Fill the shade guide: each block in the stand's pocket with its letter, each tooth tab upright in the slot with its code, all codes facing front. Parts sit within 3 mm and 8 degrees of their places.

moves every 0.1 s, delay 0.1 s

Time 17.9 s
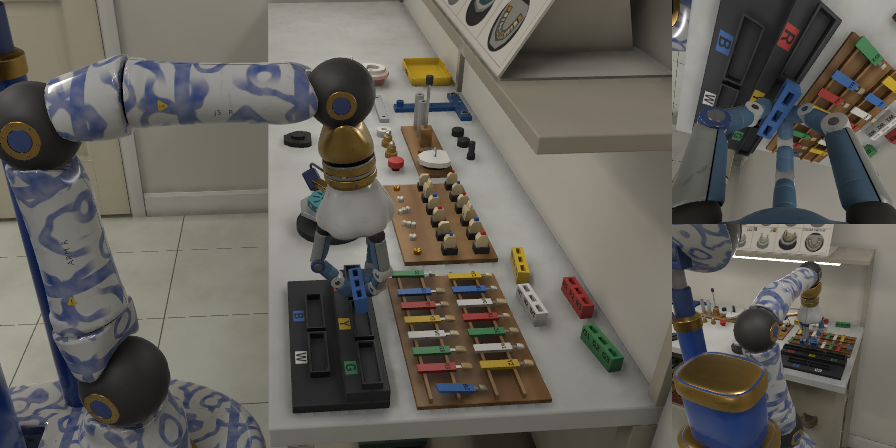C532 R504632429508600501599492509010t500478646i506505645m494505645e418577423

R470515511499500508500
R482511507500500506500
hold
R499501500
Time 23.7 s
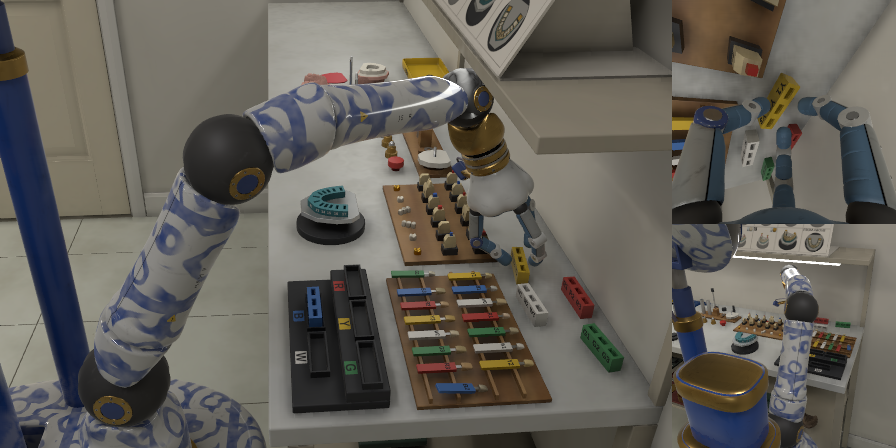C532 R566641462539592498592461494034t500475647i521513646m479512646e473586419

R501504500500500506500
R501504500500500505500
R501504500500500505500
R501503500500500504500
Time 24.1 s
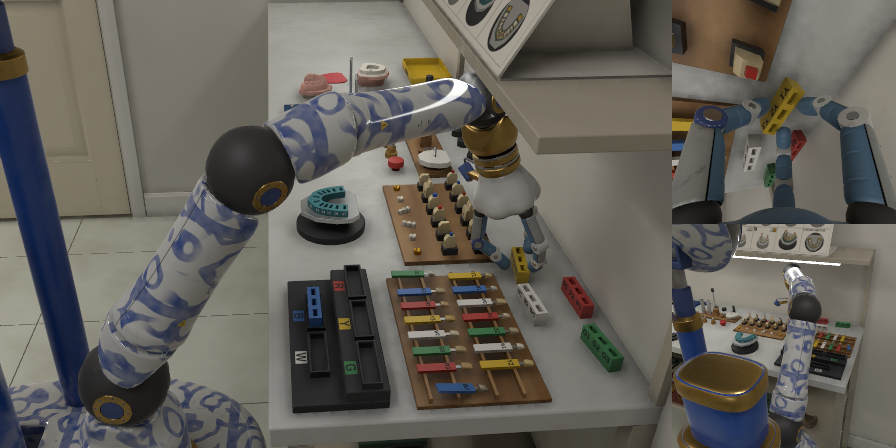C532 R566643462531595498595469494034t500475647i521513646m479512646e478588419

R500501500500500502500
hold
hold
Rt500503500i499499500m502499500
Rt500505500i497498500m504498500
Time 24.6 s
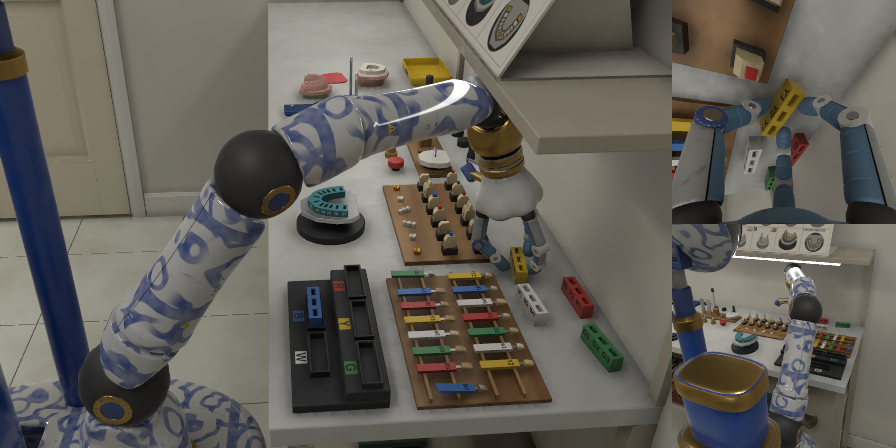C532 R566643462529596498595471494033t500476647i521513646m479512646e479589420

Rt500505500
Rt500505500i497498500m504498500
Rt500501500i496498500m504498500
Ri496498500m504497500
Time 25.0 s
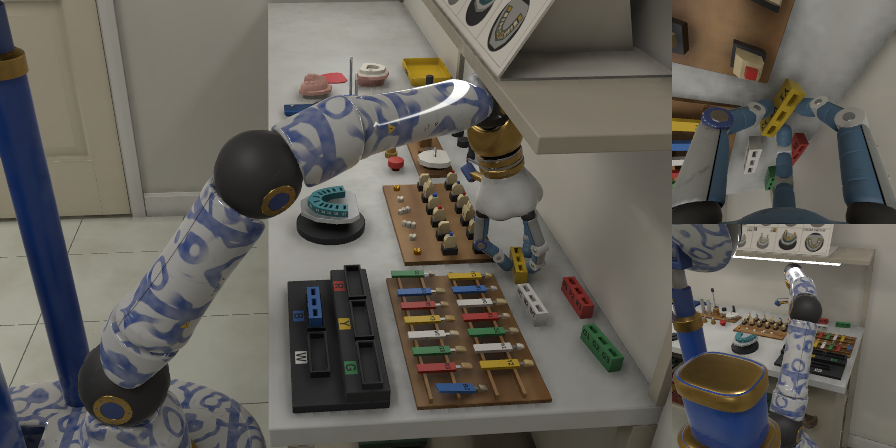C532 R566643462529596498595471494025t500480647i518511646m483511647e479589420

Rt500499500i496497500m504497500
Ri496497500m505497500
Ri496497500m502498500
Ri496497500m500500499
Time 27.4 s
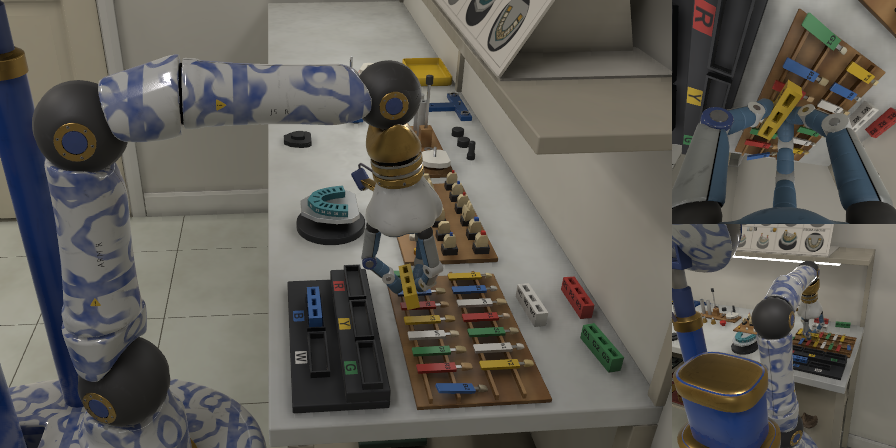C532 R520633430513599501599487506010t500479647i506506644m493507644e432576421

R468500478499498512500
R477501484499499509500
R488501491
hold
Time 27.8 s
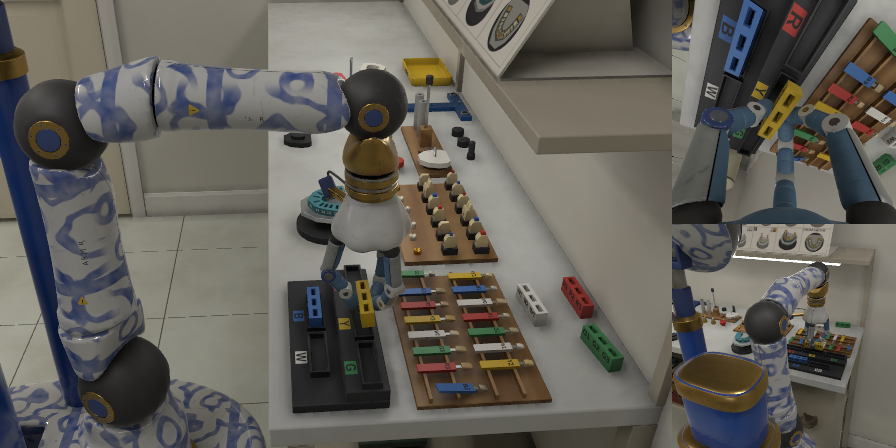C532 R510633423501600501600499508010t500479647i506506644m493507644e428576422

hold
R500499500500499501500
hold
hold
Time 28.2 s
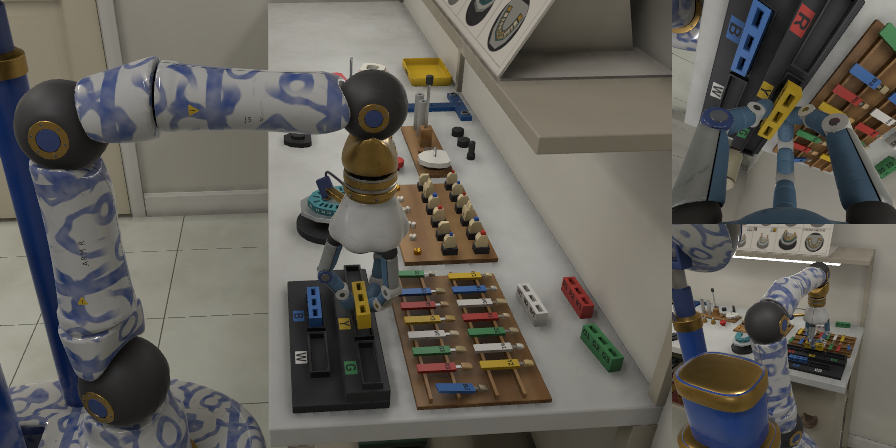C532 R509633423500600501600500509010t500479647i506506644m493507644e428576421

R501502500499500502500
R501504500498500504500
R501505501498500505500
R501504501499500505500
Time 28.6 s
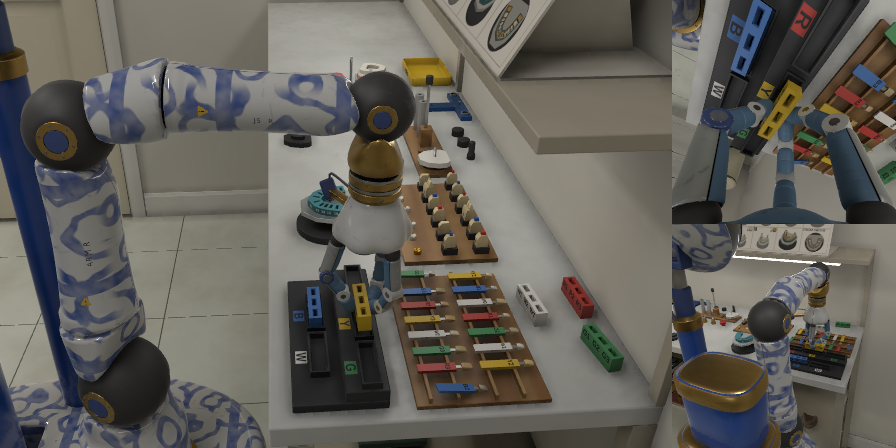C532 R510634423495600499599505509010t500479647i506506644m493507644e431576420

R501505501
R500505500
R500505500
R500504500
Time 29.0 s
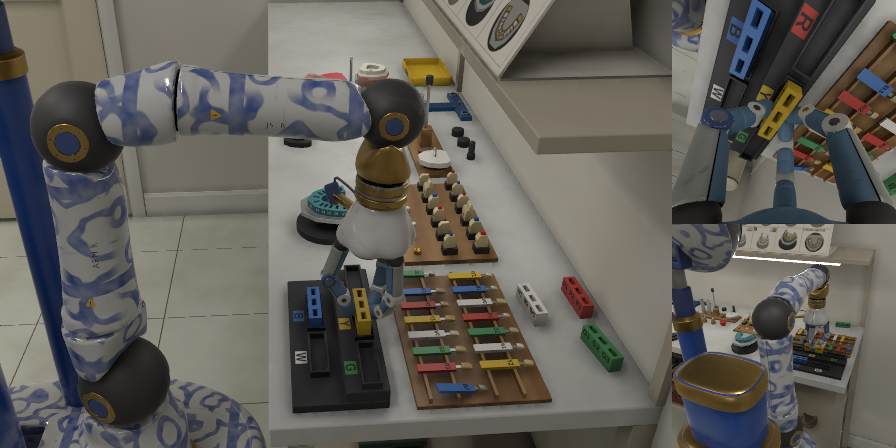C532 R510636423493600499599507509010t500479647i506506644m493507644e433576420

hold
R500501500
hold
hold
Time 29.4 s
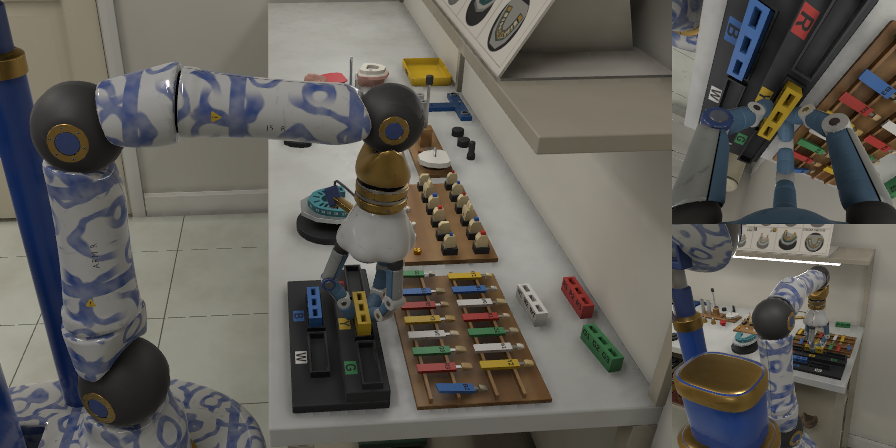C532 R510637424493600499599507509010t500479647i506506644m493507644e433576420

Rt500511495i493493495
Rt500508497i498496498m501497499
R499500499t500502499i507501501m493502502
Rt500498500i514505502m488505503
Rt500497500i515505502m487505503
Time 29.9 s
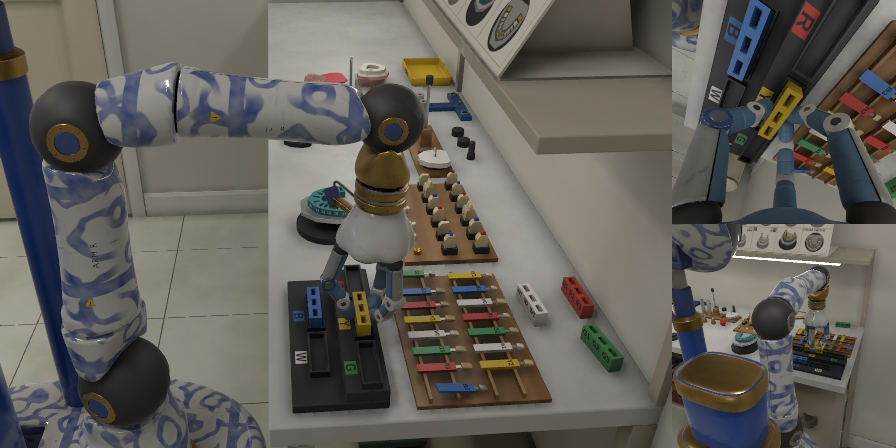C532 R509637423493600499599507509016t500479647i510508645m489509645e433576420

Ri514504502m488504502
R500500500i511504502m491503502
Rm493503502
Ri506503502m498501501
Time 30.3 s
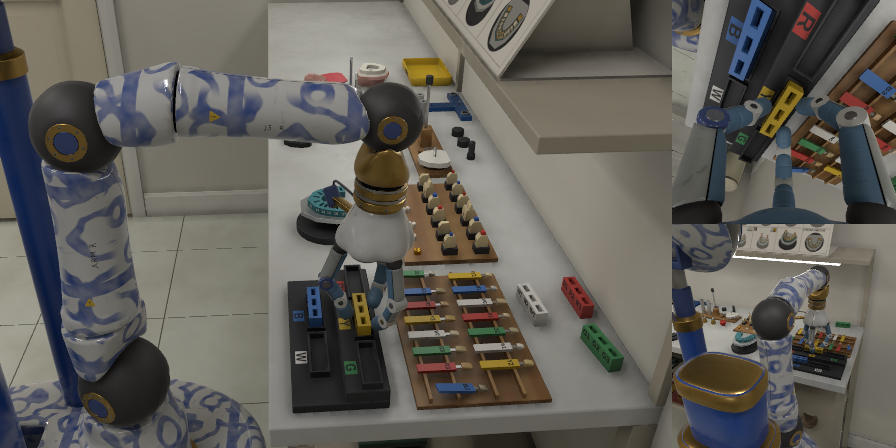C532 R509637423493600499599507509035t500476647i523512647m477513647e433576420

Ri499500500m502499499
Ri496499500m503499499
Rm503499499
hold
R499500500
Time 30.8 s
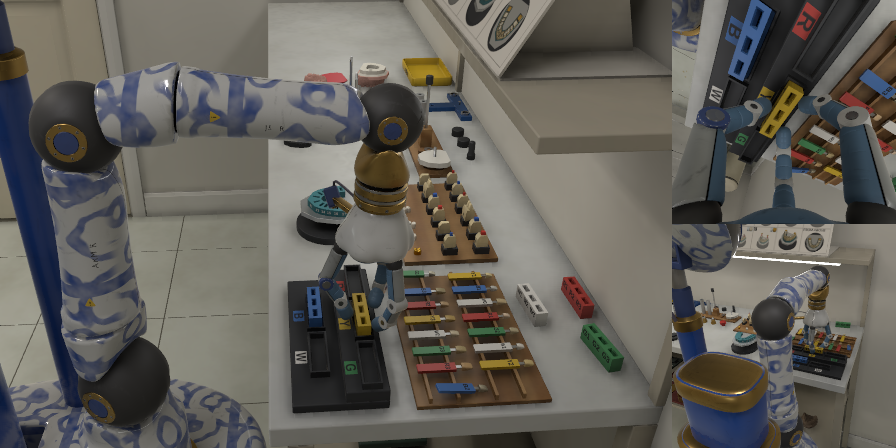C532 R509637423493600499599507509033t500476647i522512647m479512647e433576420

hold
hold
hold
R503490500500499499500t500499500i501500500m499501500
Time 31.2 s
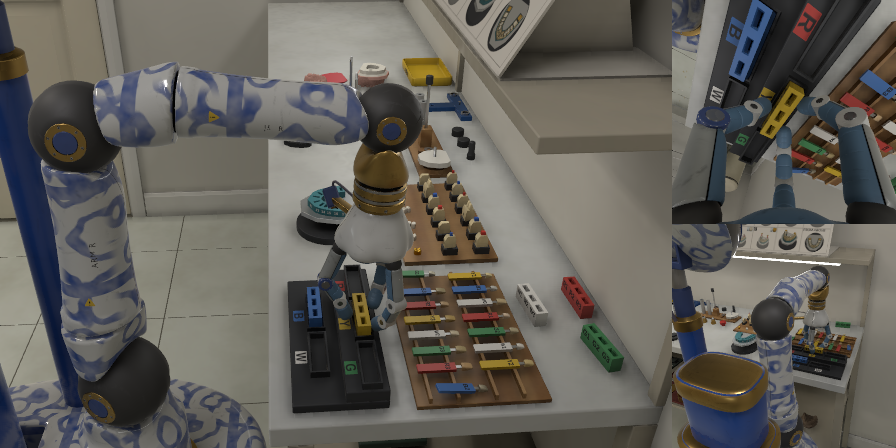C532 R509637423493600499599507509032t500476647i521512647m479512647e433576420

R509481499500499497500
R526481497501498491500
R543486494502497484500
R556490492502495479500
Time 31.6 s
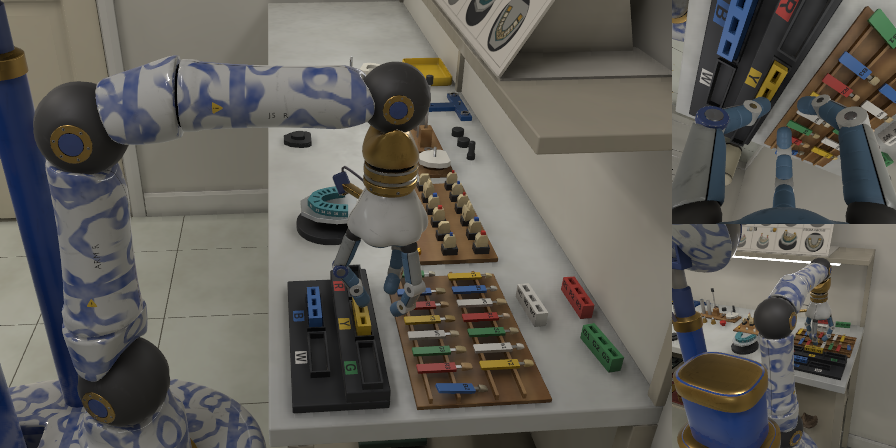C532 R520630422505600500599495512034t500475647i522512647m479513647e436576418

R563494492502495476500
R567500493503495475500
R567506493503494476500
R566514493503495479500
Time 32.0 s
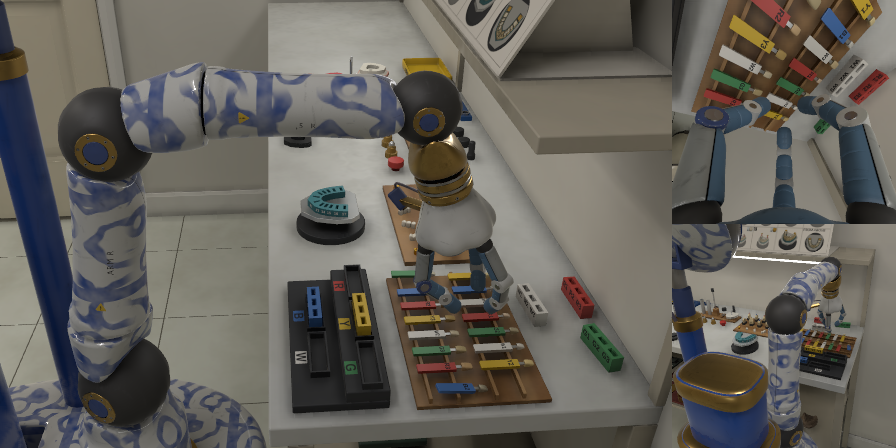C532 R548629419537593505591463519034t500475647i522512647m478513647e444576415

R564521495503496483500
R560519496503497489500
R554513498503497494500e543514482
R543507498503498497500e538515484
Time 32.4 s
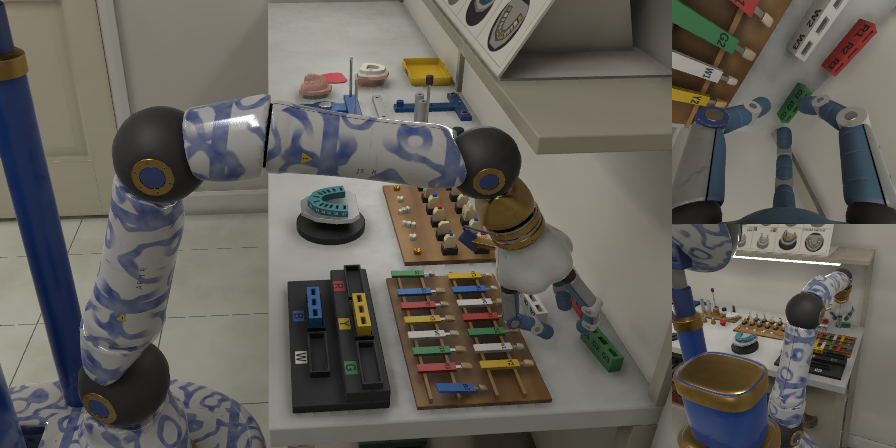C532 R574636417550586511583449521034t500475647i522512647m478513647e461580408

R530503498502499499500
R516500500
hold
hold
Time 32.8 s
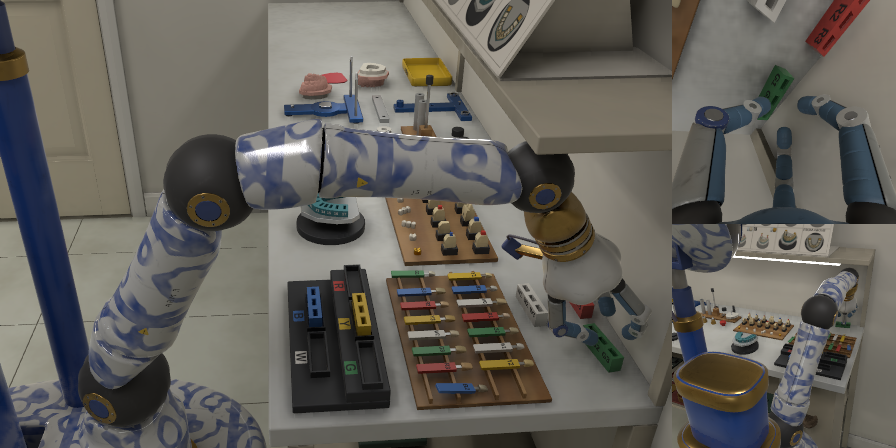C532 R582637417550585513583448521034t500475647i522512647m478513647e469584405

hold
R501504501500500503500
R502507501499500507500
R503510501498500509500
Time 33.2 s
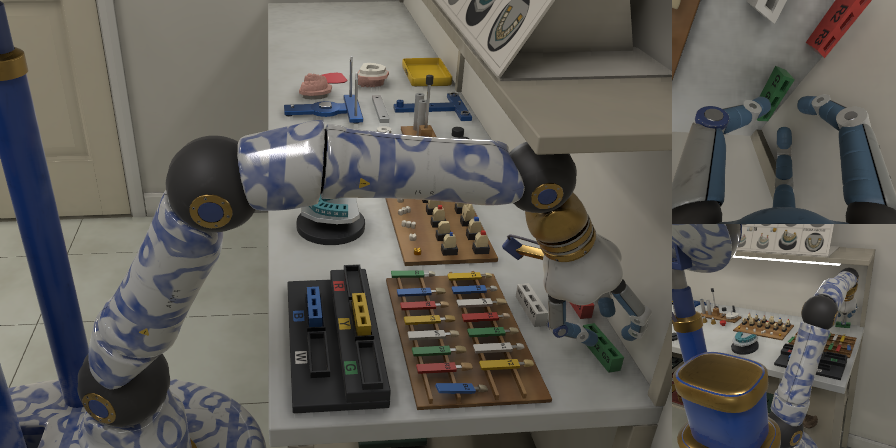C532 R582638417546588513585452521034t500475647i522512647m478513647e472586405

R502509501497500509500
R501508501498500508500
R501506500498500507500
R501504500498500506500
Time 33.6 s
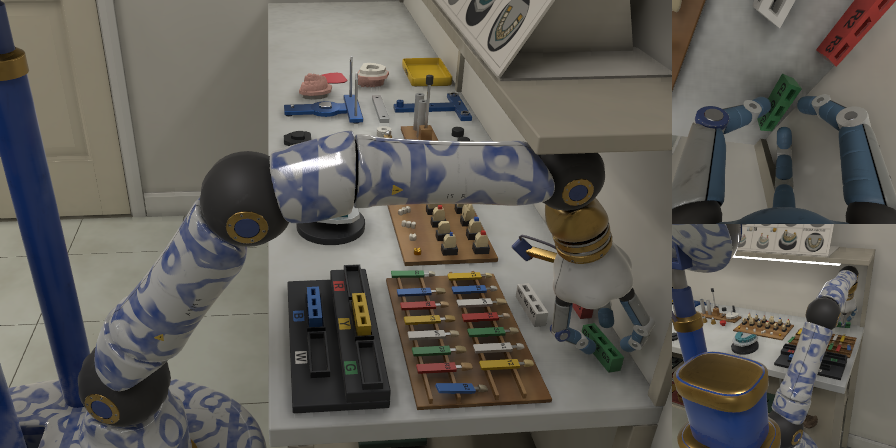C532 R582642417536593510590463523034t500475647i522512647m478513647e479590406

R501504501498500505500
R501503500499500505500
R500503501499500504500
R500502500
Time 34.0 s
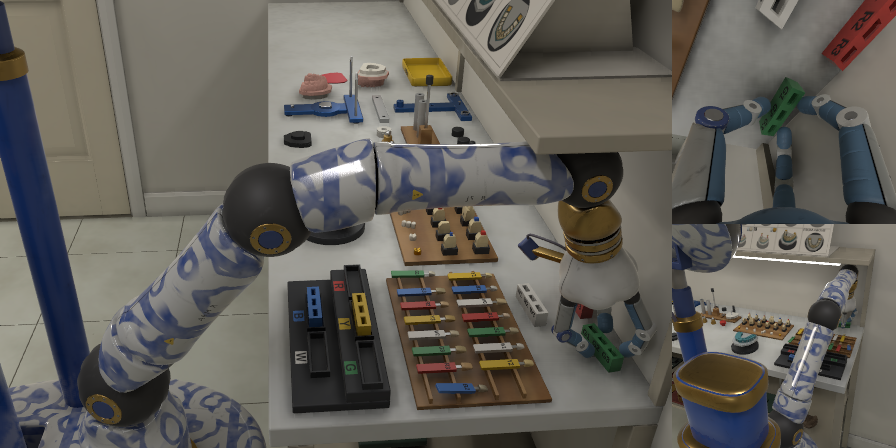C532 R583643417529595508592470524034t500475647i522512647m478513647e484593406

hold
hold
Rt500506500i494497500m504497500
hold
Rt500506500m504497500
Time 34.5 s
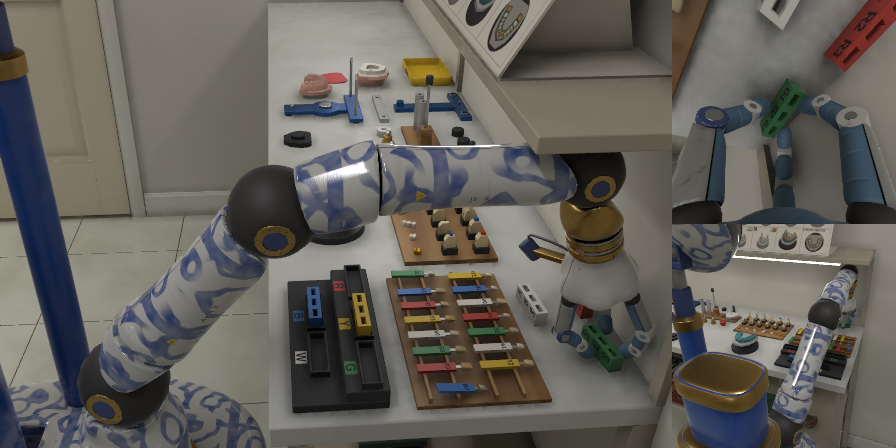C532 R583643417529595508593470524029t500478647i520511647m480512647e484593407

Rt500501499i494497499m504497500
Rt500500499i494496499m505497500
Ri494496499
Ri499499500m505497500
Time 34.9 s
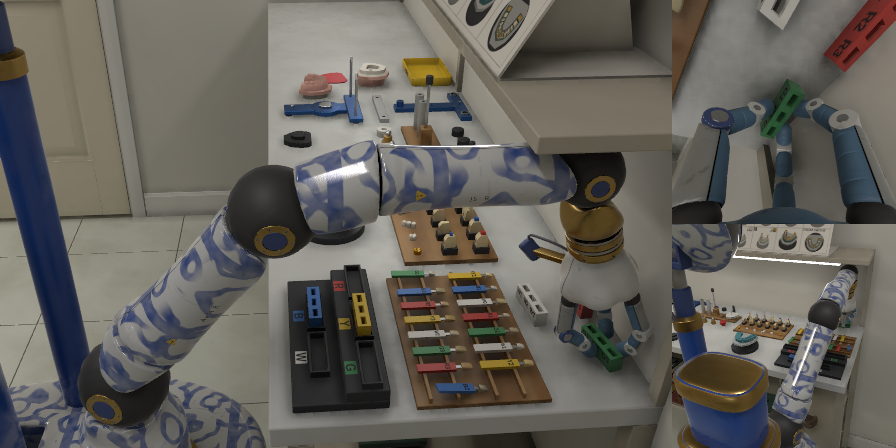C532 R583643417529595508592470524021t500479647i514509647m484509647e484593407

Rm505497500
Rm505496499
R500498500501500499500m506496499
R500496500501500496500m506496499
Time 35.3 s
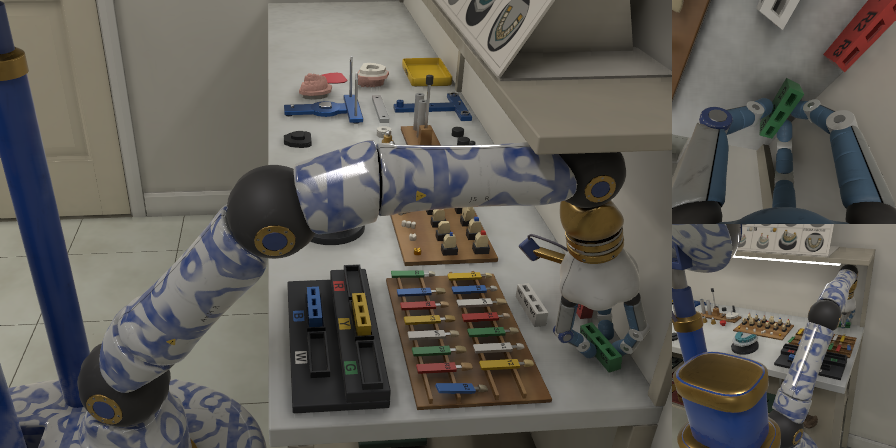C532 R583643417529595508592470524018t500478647i513508647m488508648e484593406

R499494500502500493500t500503499i497498498m503498498
R498493500502500492500t500507497i492495496m506495495
R498491499503500490500t500511496i488493494m509492493
R498489499503500488500t500511495i489493493m511492492
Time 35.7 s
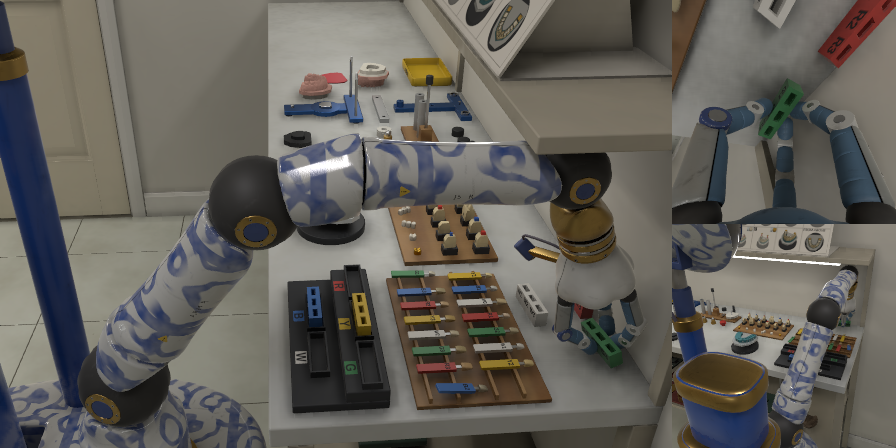C532 R583641417538592510589461523013t500478647i510507645m492507646e476588406

R494488499503500488500t500511495i493494495m509492494
R488491498503500490500t500511495i495494497m508492495
R477493496501501494500m507492495
R462496494499501500500
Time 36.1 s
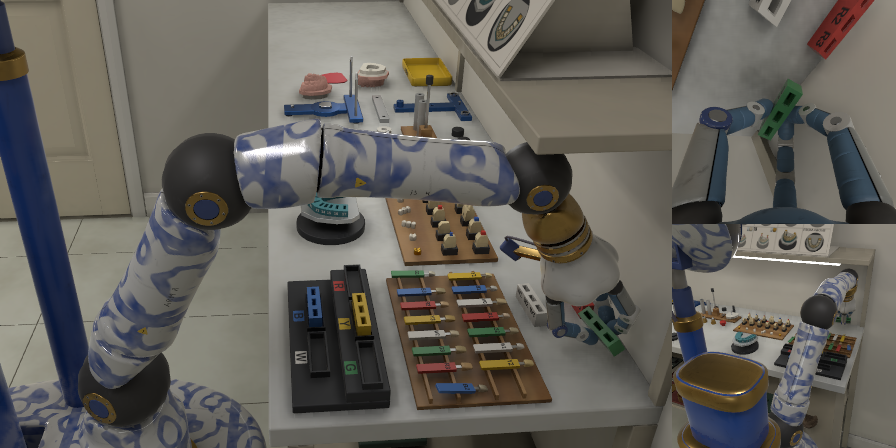C532 R579637417552584514582446520010t500479647i507506644m494506645e463582406

R452494492498502505500
R451490490498503508500
R451487489498503512500
R451487489498503514500i495493496m506491495
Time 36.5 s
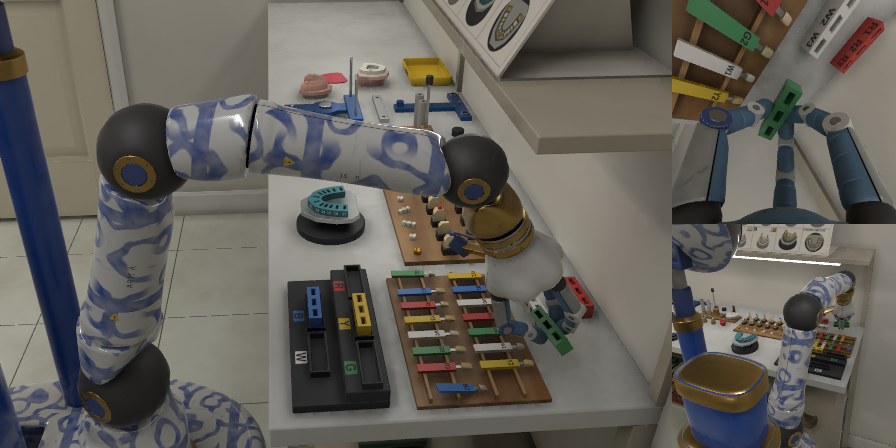C532 R560634413547588510585452519010t500479647i507506645m494506645e448577412

R451490489498504516500
R451495488498504518500
R451499487498504519500
R450501488498504518500
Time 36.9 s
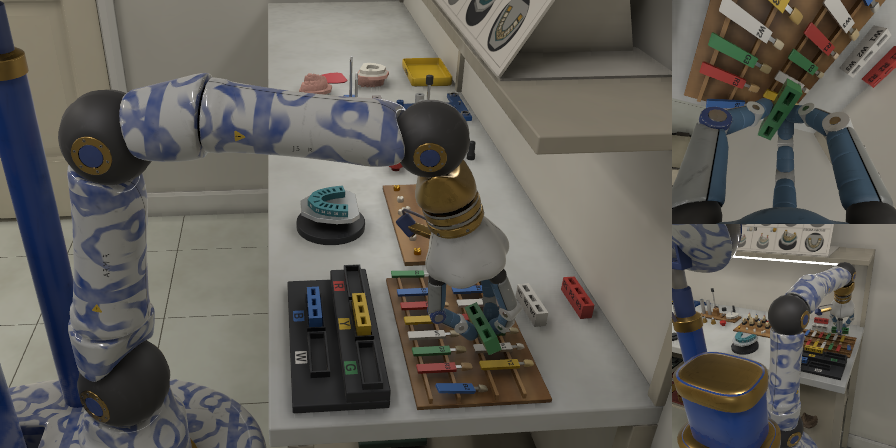C532 R538631408528596505595472515010t500479647i507506644m494506645e440576415

R452502489498504516500i496493496m505491495
R454502491498503515500
R460503493498502513500
R469503495498502510500
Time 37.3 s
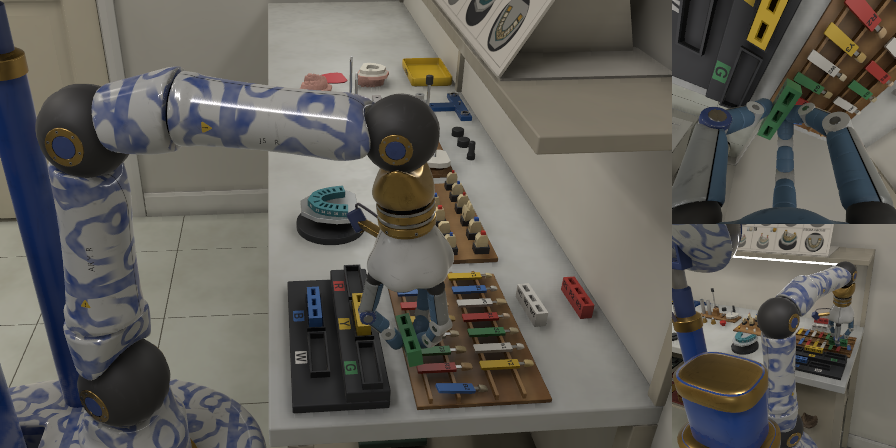C532 R518632404508600502599492511010t500478647i507505644m494505645e433576419

R481502497499502507500t500512495i497493497m505491496
R492500498
hold
hold
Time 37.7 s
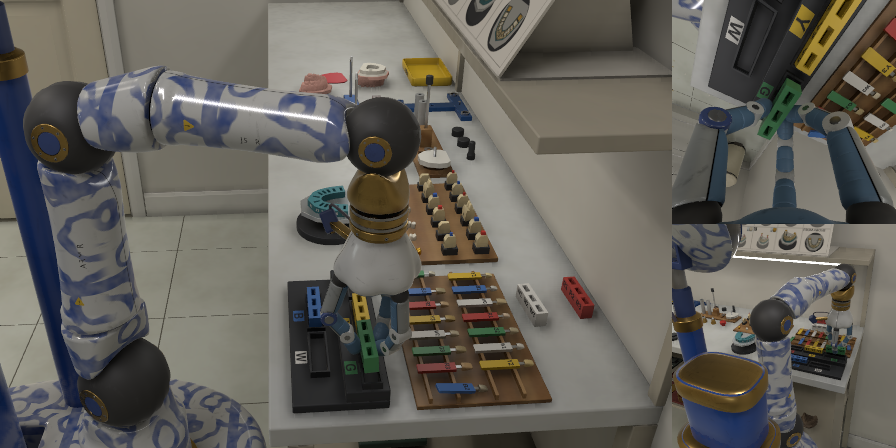C532 R511633403501600501600499509010t500478647i507505644m494505645e432576420

hold
R501503500499500502500
R502505500499501504500i498494498m504490496
R503506499500501504500
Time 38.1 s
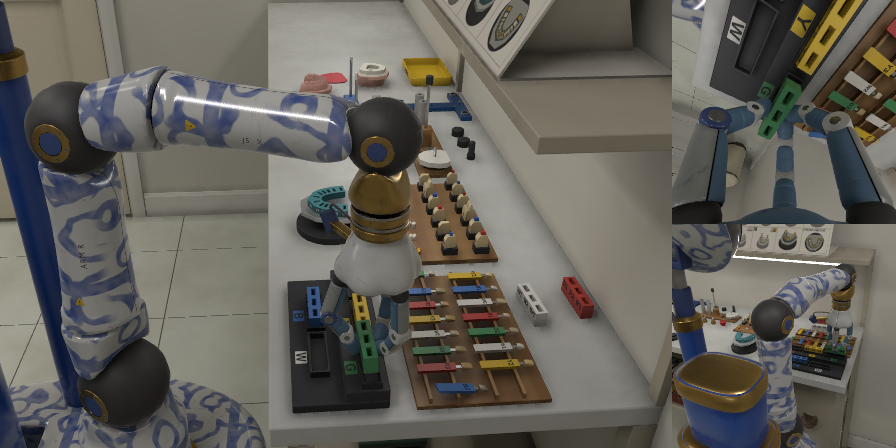C532 R511633403498600500600502509010t500478647i507505644m494505645e434576419

R502505500500501503500
R501505500
R501505500500500501500
R500504500
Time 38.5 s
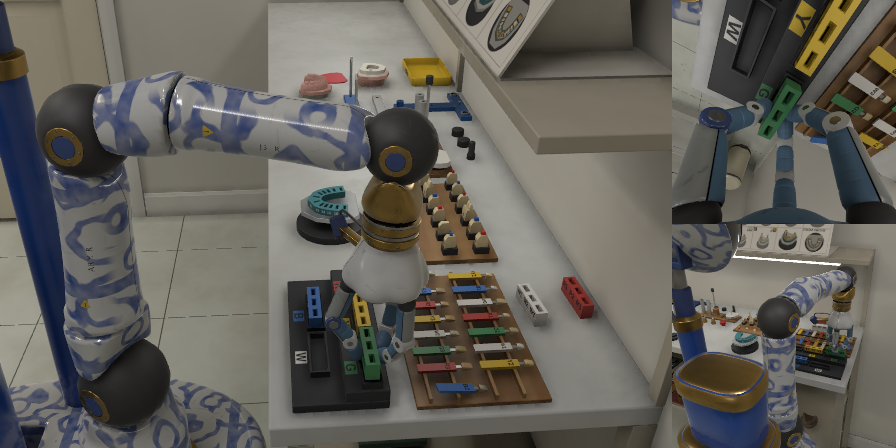C532 R512636403495600500600505507010t500478647i508505645m494505645e436576418

R500503500
hold
hold
R499501500t500510496i499496498m503494497
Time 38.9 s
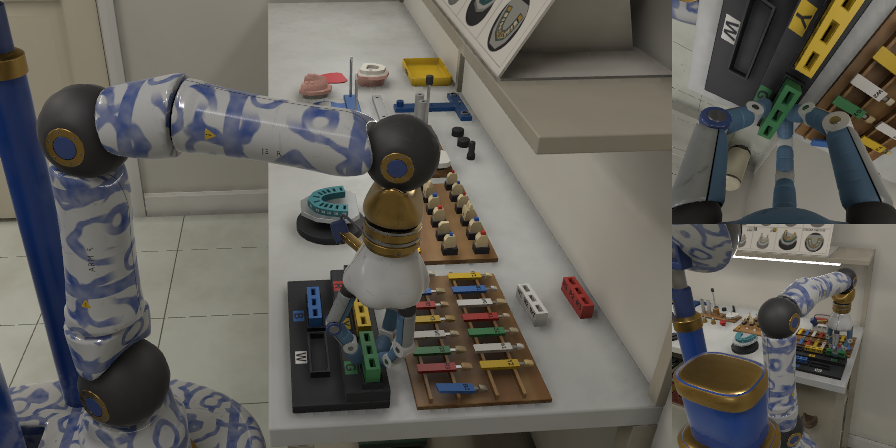C532 R512637403494600500600506508010t500478647i508505645m494505645e436576418

Rt500503499i500498500m501498499
R498501500t500499500i501500500m499500500
Rt500499500i501500500m499500500
Rt500498500i502501500m498501500
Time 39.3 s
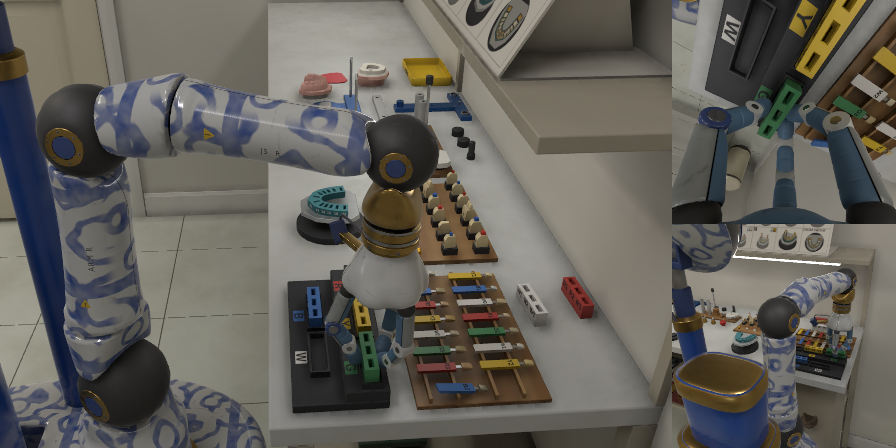C532 R512637403494600500600506508012t500477647i508506645m494506645e435576418

Rt500498500i503501500m497501501
Rt500495500i507504501m492503501
R499500499t500496499i512506501m484506501
Rt500499500i513506502m482507502
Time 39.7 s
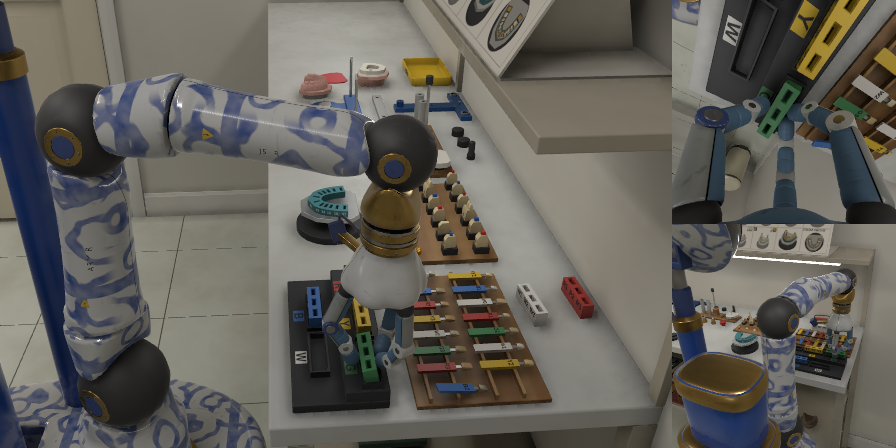C532 R511637403494600500600506508019t500473647i512508645m491507645e435576418

Rt500502500i512505502m484506502
Rt500504500i509504502m488505502
Rt500504500i503502502
Ri497499501m501500501
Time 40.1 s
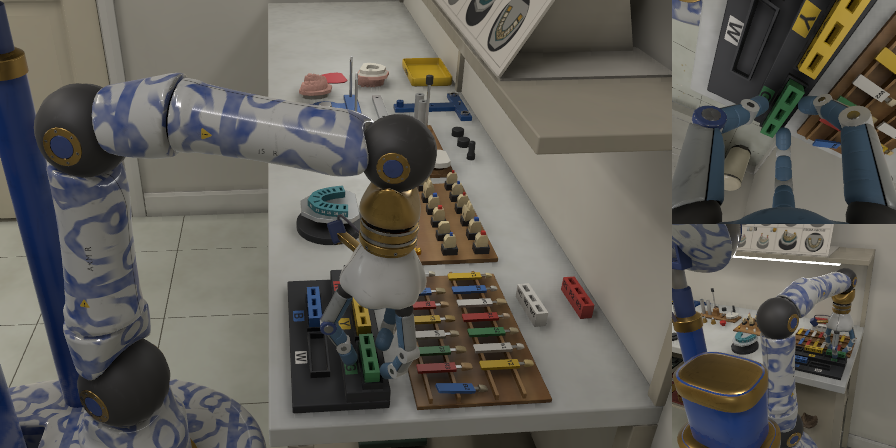C532 R511637403494600500600506508040t500474647i525514647m474514646e435576418

Ri495498500m506498500
Ri496498499m507497500
R501497501t500499499i499500499m503499499
R502488503500500498500t500499500m501500500
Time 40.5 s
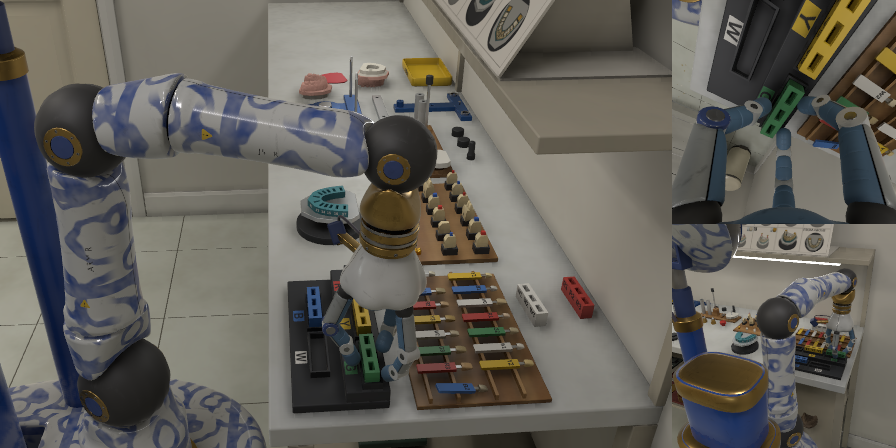C532 R511637403494600500600506508033t500476647i521512647m478513647e435576418

R509482507500500495500
R522482516500500490500t500499500
R536488524500499486500
R546492530500498482500
